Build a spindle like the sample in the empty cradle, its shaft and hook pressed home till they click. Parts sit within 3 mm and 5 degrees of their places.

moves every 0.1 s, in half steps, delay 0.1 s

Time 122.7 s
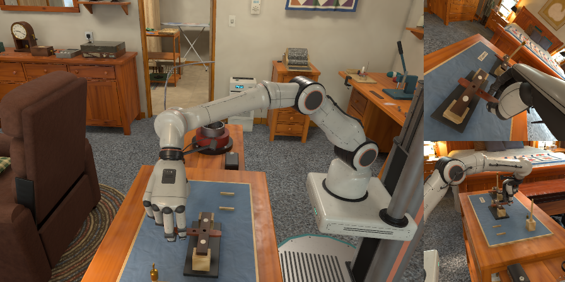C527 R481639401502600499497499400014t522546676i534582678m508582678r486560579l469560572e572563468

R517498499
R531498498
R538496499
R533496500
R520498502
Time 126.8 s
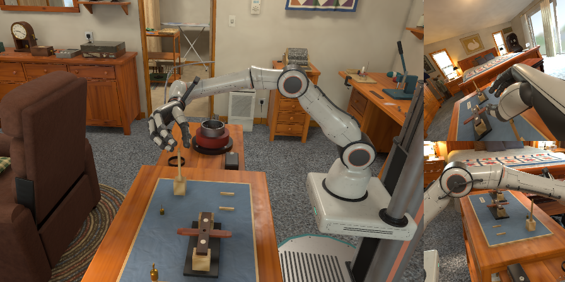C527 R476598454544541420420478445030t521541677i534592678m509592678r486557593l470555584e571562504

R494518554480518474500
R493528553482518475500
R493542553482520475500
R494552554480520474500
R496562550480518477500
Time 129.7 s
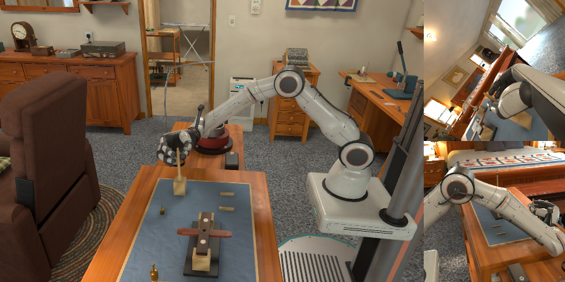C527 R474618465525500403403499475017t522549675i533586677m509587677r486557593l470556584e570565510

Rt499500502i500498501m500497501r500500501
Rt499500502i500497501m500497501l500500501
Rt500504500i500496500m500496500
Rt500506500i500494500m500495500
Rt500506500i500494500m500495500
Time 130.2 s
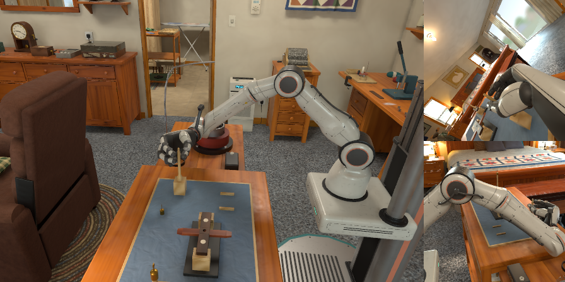C527 R474618465525500403403499475009t521551677i534582678m509582678r486557594l469556584e570565510

Rt500505500i500495500m500496500
Rt500503499i500498499m500499499
Rt501510496i499496498m500497498r500500498l501500498
Rt502518494i498492497m500494497r500500496l501501496
Rt502522492i498490496m500491496r500500496
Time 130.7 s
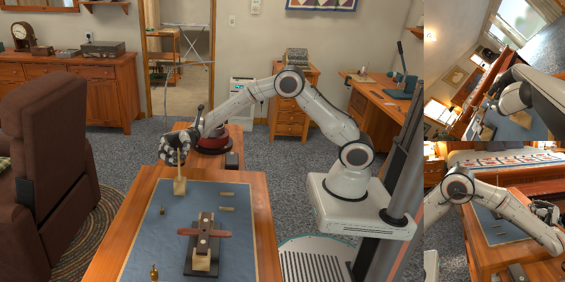C527 R474618465525500403403499475005t521554677i534580678m509580678r486557592l470556583e570565510

Rt502520493r500500496l501501496
Ri498489496m499491496r500500496l501501497
Rr500501496l501501497
Rr500501496l500501497
R501496501
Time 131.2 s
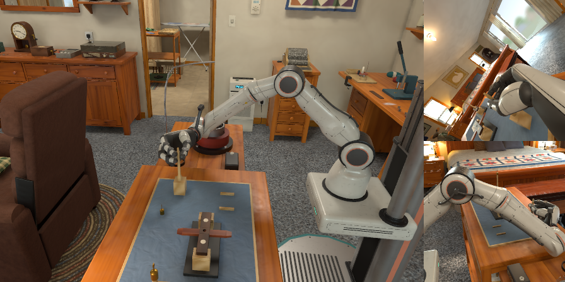C527 R474618465525500403403499475004t521554676i534580678m509580678r486558586l470558577e570565510

R501478501r500501496l500501497
R503454500
R503426497i497489496r499501496l500501497
R505416491
R516434464r499502498l500501498
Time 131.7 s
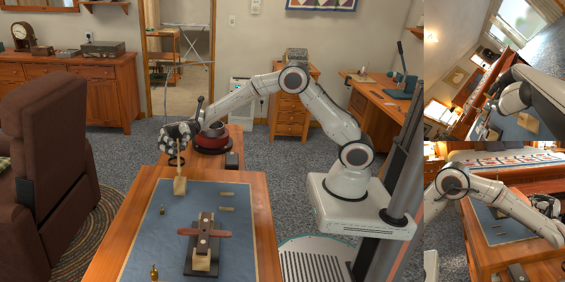C527 R474604464525500403403499475004t521554676i534580678m509580678r486559581l469559573e575559508

R529464429
R537484407
R539494406
R539498409
R537498407501500499500
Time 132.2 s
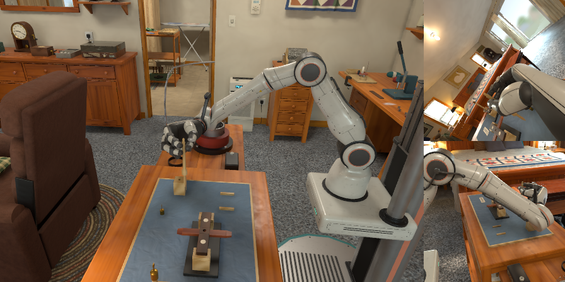C527 R483600442525499403403499475004t521554676i534580678m509580678r485560580l469560572e584550498

R537496407
R540496407
R540496407
R539496409
R536496414503500500500
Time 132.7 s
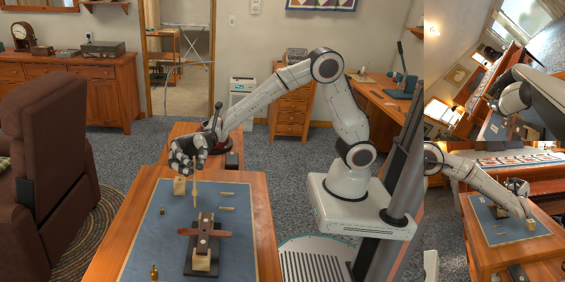C527 R493599416525500403403500475004t521554676i534580678m509580678r485560580l469560572e592544489

R534496420
R527496441
R519498461
R510498482
hold
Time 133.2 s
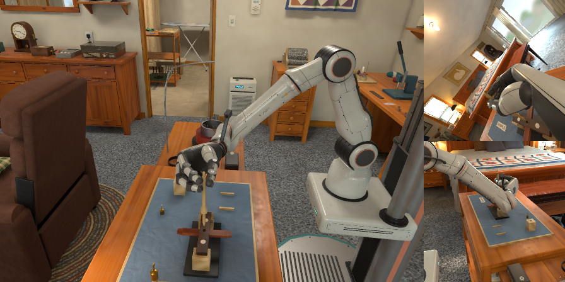C527 R498599401525501403403500475004t521554676i534580678m509580678r485560580l469560572e596542484

hold
hold
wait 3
R503496505
hold
hold
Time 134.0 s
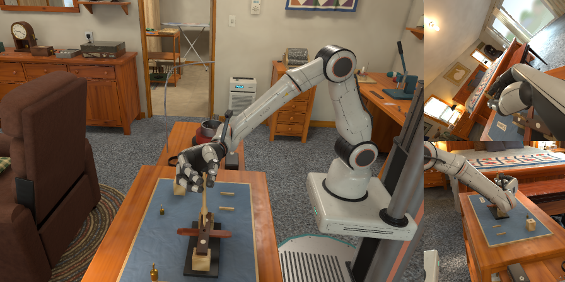C527 R498599402525501403403500475004t521554676i534580678m509580678r485560580l469560572e596542484

hold
R504504501497500500500
R504512501496500502500
R504514501496500502500
R501510501
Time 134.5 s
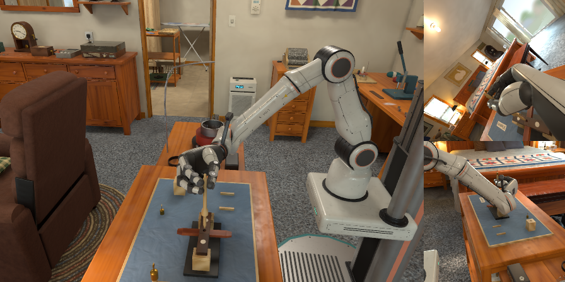C527 R499601402525499403403499475004t521554676i534580678m509580678r485560580l469560572e594543484

R501514501
R503520503
R504530501
R503536503
R501538501
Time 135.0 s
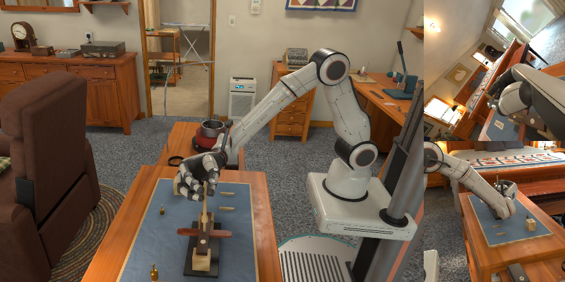C527 R499608402525499403403499475004t521554676i534580678m509580678r485560580l469560572e590546483

R503538503
R504530501
R504518501
hold
R501502501
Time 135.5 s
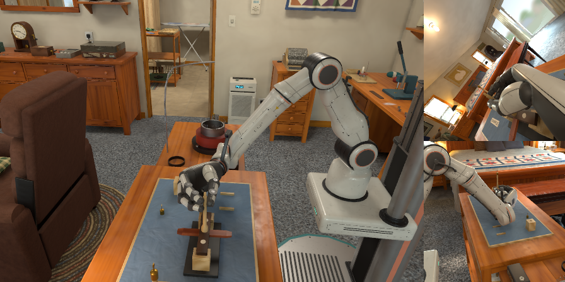C527 R499614402525498403403499475004t521554676i534580678m509580678r485560580l469560572e586548483

R501502501
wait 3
Rt501515495i498492497m500493497
Rt500505499i499497499m500498499
Rt500499500i500501500m500501500
Rt500499500i500501500
Rt500498500i500502500m500502500
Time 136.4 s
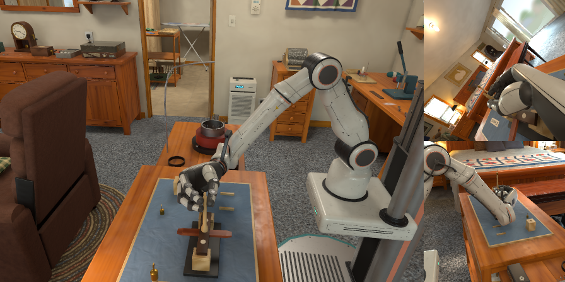C527 R499615402525498403403499475007t522553677i534581678m509581678r485560580l469560572e586548483

Rt500498500i500502500m500502500
Rt500494500i500505500m500506500r500499502l500499502
Rt500492500i500507500m500507500r501496504l500500504
Rt500494500r500498508l500498505
Rr500499506l501497508
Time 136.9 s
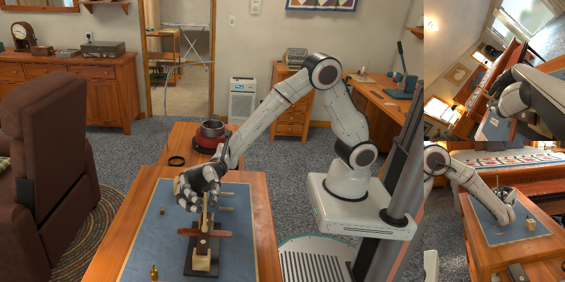C527 R499615402525498403403499475021t522546677i534587678m509588678r486558583l468559575e586548483

Rr500500504l501498505
Rr500500503
R502496507r500500503l501500502
R496498526501500501500r500500503
R488500543506500503500t500498500i500502500m500502500r500500503l500500502
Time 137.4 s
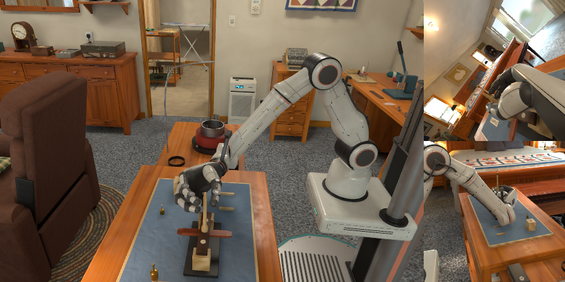C527 R499615403525499403403499475024t522544677i534589678m509589678r486557590l469557582e586548483

R480502546514500505500t500496500i500504500m500504500r500500503l500499502
R475504540527500508500
R475506531535500509500l501499501
R474506525537500509500
R476508521537500509500
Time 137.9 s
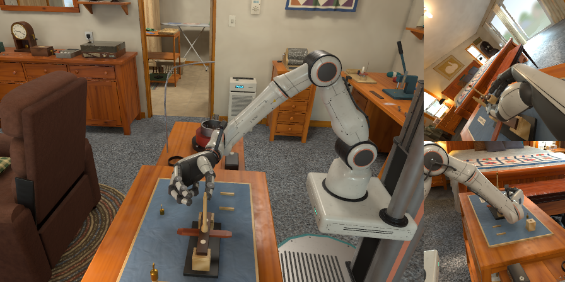C527 R492618413525521405403499475032t521540677i534593678m509593678r486557593l470556584e589546487

R474506520536500511500
R475506518536502511500
R475508518537502509500
R478506518537500509500
R477508517536500511500
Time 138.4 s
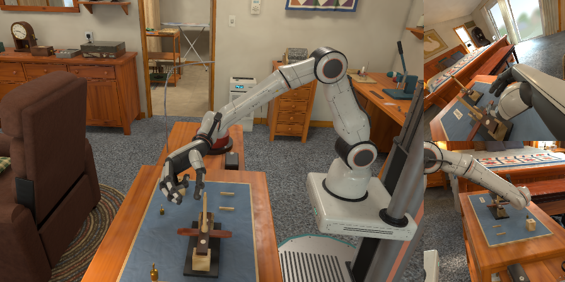C527 R485623419522553418403500474032t521540677i534593678m509593678r486557593l470556584e592544487

R477508517536500511500
R478508515536500511500
R478508515536502511500
R478510515536502511500
R477510514536500511500
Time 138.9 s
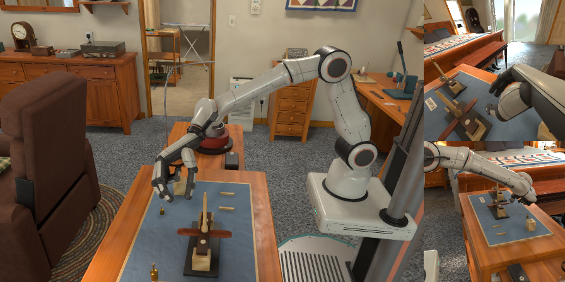C527 R478628424515579440403500475032t521540677i534593678m509593678r486557593l470556584e594543485

R477512514536500511500
R478512513537500509500
R480512514537500509500
R478514513536500511500
R478516513536500511500
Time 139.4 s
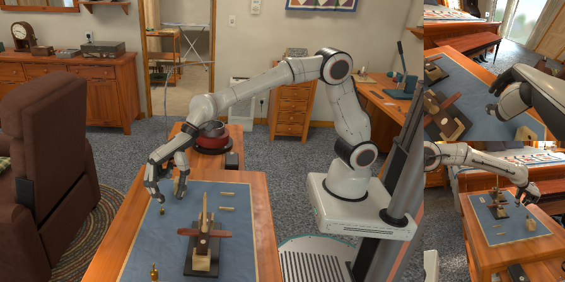C527 R470632430508595470403500475032t521540677i534593678m509593678r486557593l470556584e592544481

R481514512535500509500
R482514511533500508500
R486512509526500507500
R492510506517500505500
R499504504509500502500
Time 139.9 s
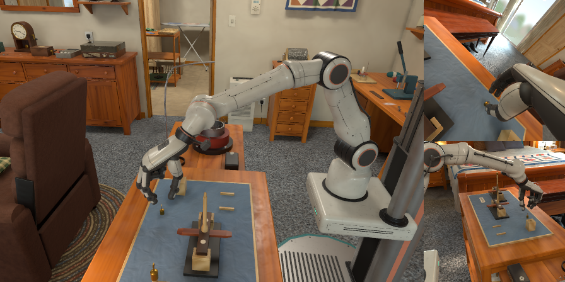C527 R464637434501600497403500475032t521540677i534593678m509593678r486557593l470556584e590547477

hold
hold
R501498501
hold
R503502503t500501500i500498500m500498500
R502520504
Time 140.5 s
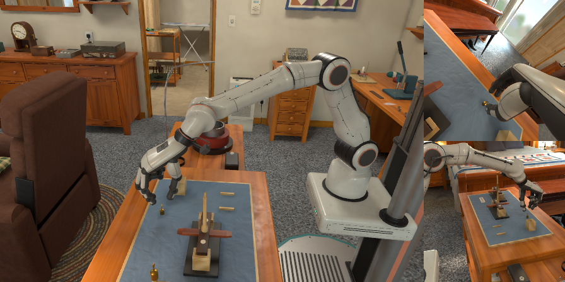C527 R464637434500600500403500475031t521540677i534593678m509593678r486557593l470556584e590547476

R502538504501498501500t500504500i500497500m500497500
R500550503t500503499m500499499
R501550501499500501500t500507498i500496499m500498499r500500498l500500498
R503536503t500501500i500498500m500499500r500500501l501500500
R503518503t500504499i500497499m500498500r500500499l500500499
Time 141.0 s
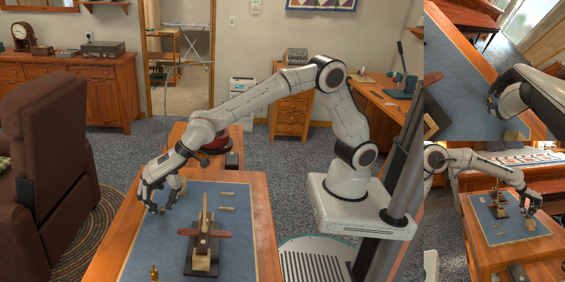C527 R463649435500600500403500474021t522546676i534588678m509590677r486557593l470556583e587549476

R501504501t500506499i499497499m500496499r500500496l500501497
Rt500499500i500501500m500499500r500500501l500500501
Ri500502501r500500502
Rt500497501i501500501m500500501
Rt500502501i500496500m500497501
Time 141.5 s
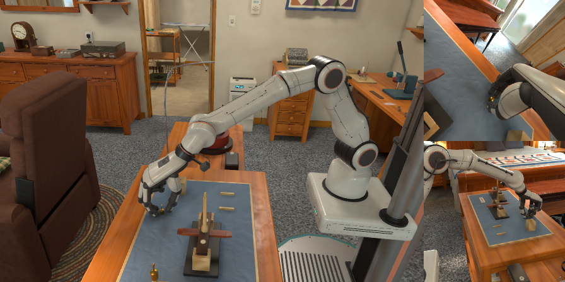C527 R463650435500600500403500475021t522546676i534588678m509588677r486557594l470556585e586549475

Ri500494500m500496501
Rt500504500i500495500m500495500
Rt500504500i500495500m500494500
Rt500504500i500494500m500494500
Rt500504500i500494500m500495500
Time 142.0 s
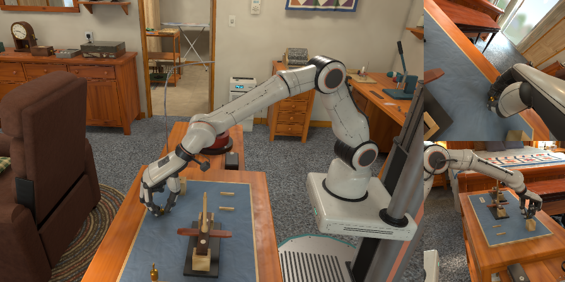C527 R463650435500600500403500475008t522551677i534580678m509580678r486557594l470556585e586549475

Rt499504500i500494500m500494500
Rt500501499i500498499m500499499
Rt500505498i499498498m500498498r500500499l500500499
Rt501510496i499497498m500497497r500500496l501500496
Rt501512497i498496499m500495498
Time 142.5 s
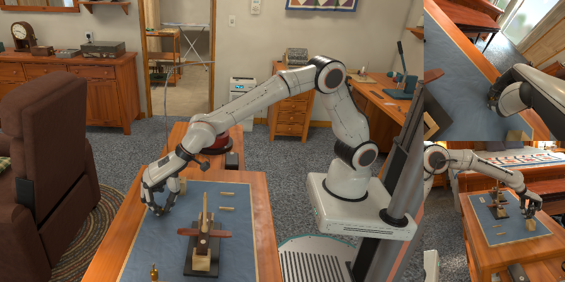C527 R463650435500600500403500475004t521552676i534577678m509578678r486557592l470556583e586549475

Ri499495499r500500496l501501496
Rr500500496l501501496
Rt501509497r500500496
Rr500501496l500501497
Rr500501496l500501497
